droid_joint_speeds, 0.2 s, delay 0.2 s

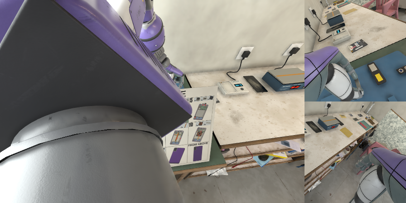R joints 123 24 -65 126 -97 114 -83, 355 -11 1254, 0 0 -100, 100 0 0, 96, tips 15 -12 123, 21 106 124, 4 106 125, -13 107 122. L joints -36 119 -23 80 50 42 68, 367 504 908, -4 -26 -97, -98 21 -2, 11, tips 15 -29 124, 15 -67 125, 7 -43 69, -10 -41 61. Torso joints 495. Base. Head 70 50. Camera 76 73 1385, 22 61 -76, 94 -34 0

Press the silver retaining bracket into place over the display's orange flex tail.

[0.00, 0.00, 0.00, 0.01, 0.01, 0.00, 0.01, 0.00, 0.000, 0.000, 0.000, 0.000, 0.000, 0.000, 0.000, 0.000, 0.000, 0.000, 0.000, 0.000, 0.36, 0.01, -0.32, 0.23, 0.00, -0.03, -0.09, 1.00, 0.000, 0.000, 0.000, 0.000, 0.000, 0.000, 0.000, 0.000, 0.000, 0.000, 0.000, 0.000, 0.000, 0.000, 0.000, 0.00, 0.00, 0.00]
